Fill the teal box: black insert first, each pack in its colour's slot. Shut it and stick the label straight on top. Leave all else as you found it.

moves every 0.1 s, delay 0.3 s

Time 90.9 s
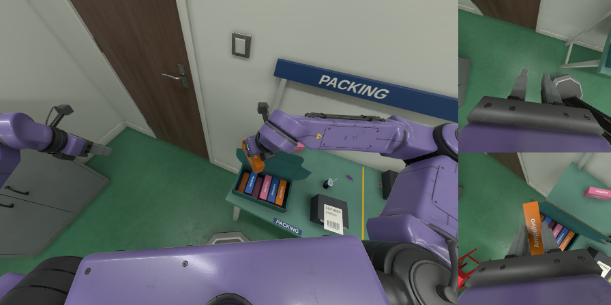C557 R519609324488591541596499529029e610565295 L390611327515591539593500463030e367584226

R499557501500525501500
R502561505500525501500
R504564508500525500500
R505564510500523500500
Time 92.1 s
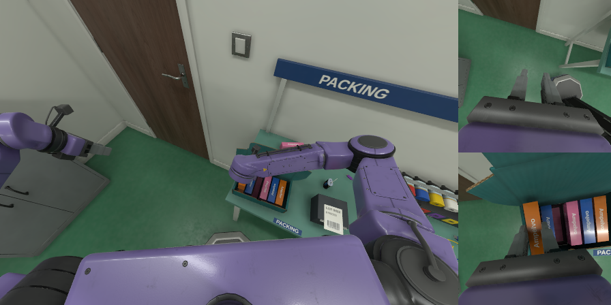C557 R519655326516591539593499463029e592586305 L390611327515591539593500463030e366584226

R500507500
R499515500499500501500
R499524500
R499527500
R500527500
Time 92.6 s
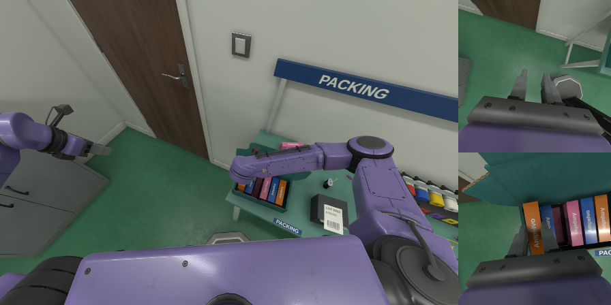C557 R520656326517590539593499462029e592588305 L390611327515591539593500463030e367584226

R500524500
R500520500
R500516500
hold
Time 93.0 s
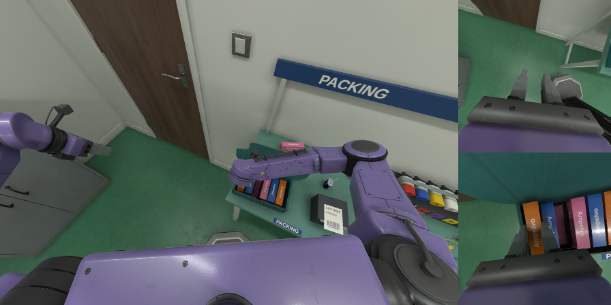C557 R519663326516591538593500462029e591591304 L390611327515591539593500463030e366584226

hold
hold
hold
hold
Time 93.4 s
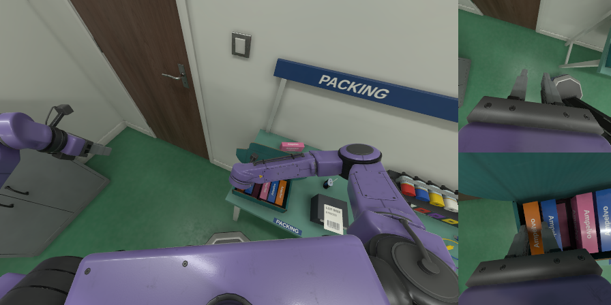C557 R519669327516591539593500462029e591594304 L390611327515591539593500463030e367584226

R500500499500500500510
R500500500500500500504
R501494500
R501483500
R505467500e510485500
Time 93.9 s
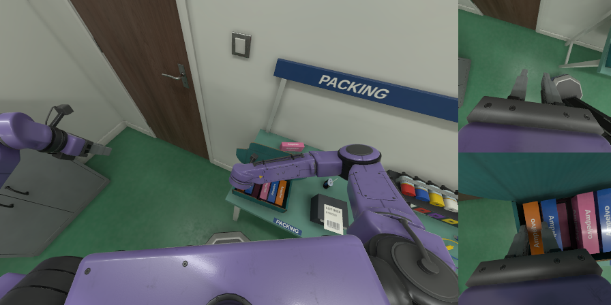C557 R519669327516591539593500462031e591594304 L390611327515591539593500463030e367584226

R509451500500501500500
R513439501500502500519
R516432501500503500500
R517429501500503500500
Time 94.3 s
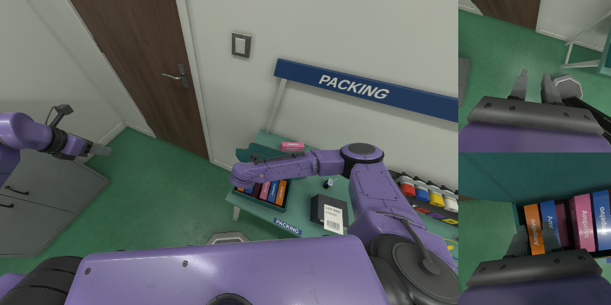C557 R520665326516591538593500462033e592592304 L390611327515591539593500463030e367584226

R518427501500503500500
R519427501500504499500
R521428502500505499500
R525430506500507499500
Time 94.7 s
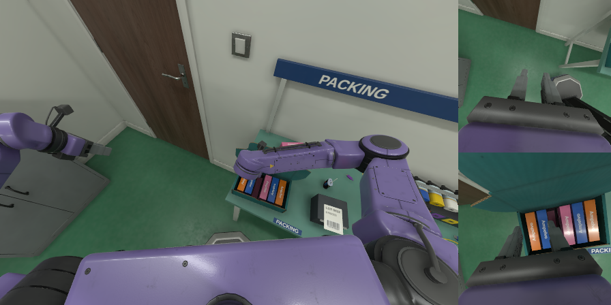C557 R524646327516591538592501460052e598582303 L390611327515591539593500463030e366584226

R530434512500511499500
R536445519500515499500
R542460527500520499500
R544479532500523499500
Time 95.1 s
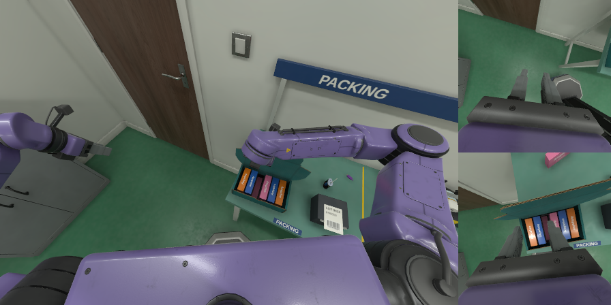C557 R531622328518591538589500455052e605567299 L390611327515591539593500463030e367584226

R544497536501525499500e512501490
R541511535501524499500e508509494
R536519533501522499500
R533525531501520499500
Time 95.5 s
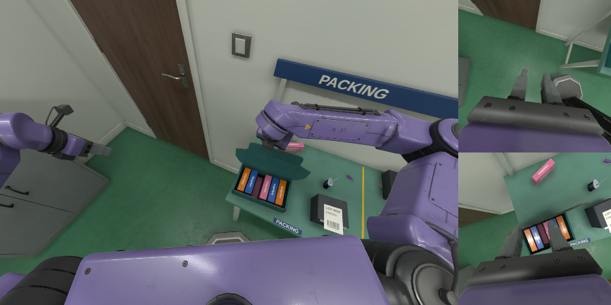C557 R541610334525591534581500441052e609563296 L390611327515591540593500463030e367584226

R533530531500520499500
R535536532501521499500
R538541535501523499500
R541545536501524499500
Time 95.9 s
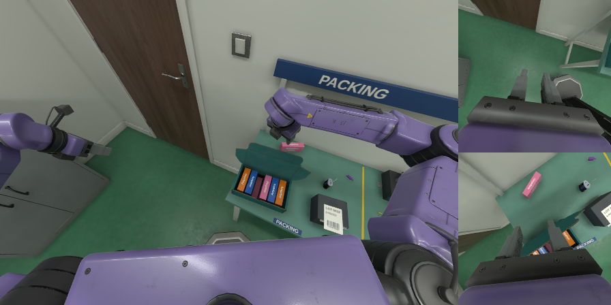C557 R553614344533590527564500423052e611566294 L390611327515591539593500463030e366584226

R542548536501524499500
R541551535501523499500
R541552533501522499500
R540554532501521499500
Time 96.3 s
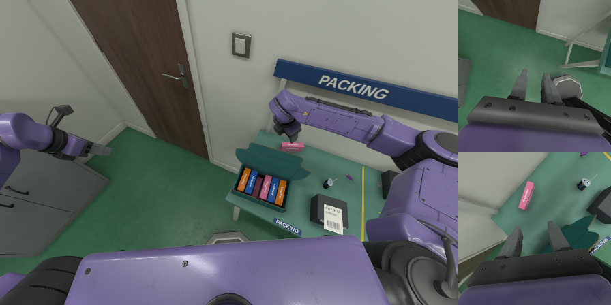C557 R564626355539590519545499410052e610571295 L390611327515591540593500463030e367584226

R540555531501520499500
R538555529501518499500
R536553527501517500500
R531547523501514500500
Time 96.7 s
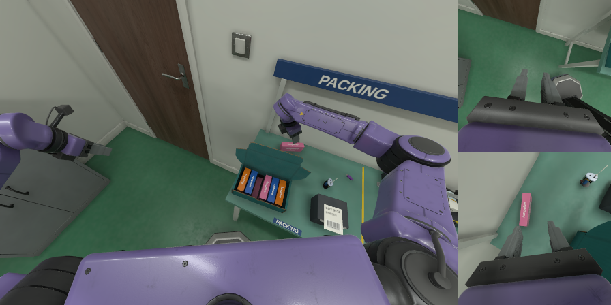C557 R577641365544589509522499402052e607578297 L390611327515591540593500463030e367584226

R525538518501511500500
R517527512501507500500
R509515507501504500500
hold
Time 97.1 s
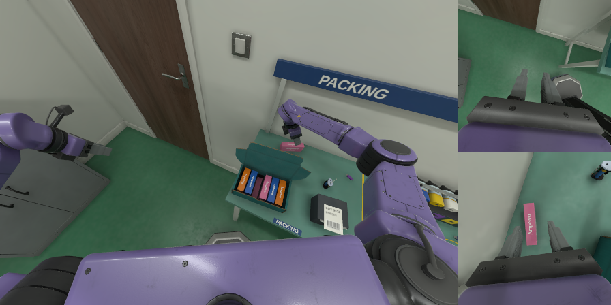C557 R588658373545589501503499400052e600586301 L390611327515591539593500463030e366584226

hold
hold
hold
R499509501
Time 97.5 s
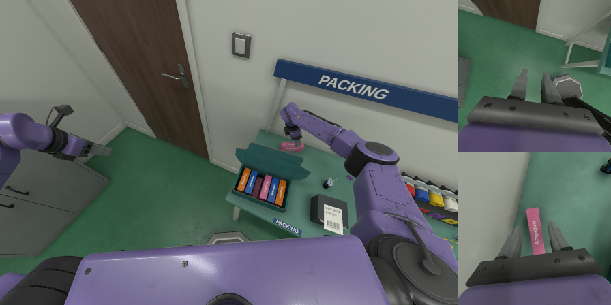C557 R593664376545589498496500400052e595590303 L390611327515591539593500463030e367584226

R499517501
R499523501
R499523501
R499518500
R499512500
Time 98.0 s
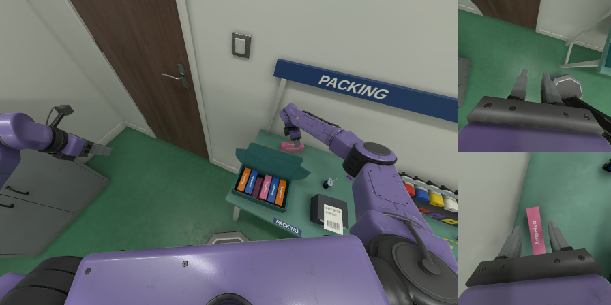C557 R593667377545589498496500400052e594592303 L390611327515591539593500463030e366584226

hold
hold
hold
R500500500500500500474
